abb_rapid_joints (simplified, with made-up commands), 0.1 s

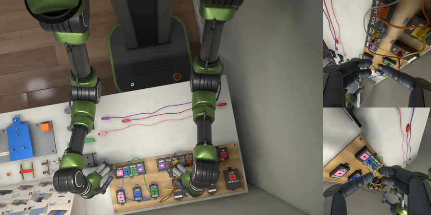R joints 13 22 101 19 -101 -145, 582 -224 111, -15 61 -78, -82 37 44, 13, tips 0 -15 129, 12 15 131, -12 15 131. L joints -13 30 90 7 -89 -138, 635 0 115, -16 -50 -85, 92 23 -31, 20, tips 0 19 129, 12 -18 130, -12 -18 131. Torso joints 575. Base. Camera 461 -22 1401, -7 2 -100, 17 98 0
T_ROB_R: MoveAbsJ [13.4,22.4,100.5,18.7,-100.6,-145.3], v10, fine, tool0;
T_ROB_R: g_MoveTo 13.1;
T_ROB_R: Set_thumb [0.0,-15.5,129.2];
T_ROB_R: Set_index [11.5,14.8,130.5];
T_ROB_R: Set_middle [-11.5,14.5,130.7];
T_ROB_L: MoveAbsJ [-13.4,30.1,89.8,7.0,-88.5,-137.7], v10, fine, tool0;
T_ROB_L: g_MoveTo 20.1;
T_ROB_L: Set_thumb [0.0,19.1,129.3];
T_ROB_L: Set_index [11.5,-18.3,130.5];
T_ROB_L: Set_middle [-11.5,-17.8,130.6];
Set_torso [574.7];
Set_base [0.0,0.0,0.0];

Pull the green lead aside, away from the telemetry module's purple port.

T_ROB_R: MoveAbsJ [13.3,22.4,100.5,18.7,-100.6,-145.2], v10, fine, tool0;
T_ROB_R: g_MoveTo 13.5;
T_ROB_R: Set_thumb [0.0,-15.7,129.3];
T_ROB_R: Set_index [11.5,15.1,130.6];
T_ROB_R: Set_middle [-11.5,14.8,130.8];
T_ROB_L: MoveAbsJ [-20.3,22.3,104.3,-0.8,-88.9,-139.9], v600, fine, tool0;
T_ROB_L: g_MoveTo 20.4;
T_ROB_L: Set_thumb [0.0,19.4,129.3];
T_ROB_L: Set_index [11.5,-18.7,130.4];
T_ROB_L: Set_middle [-11.5,-18.1,130.6];
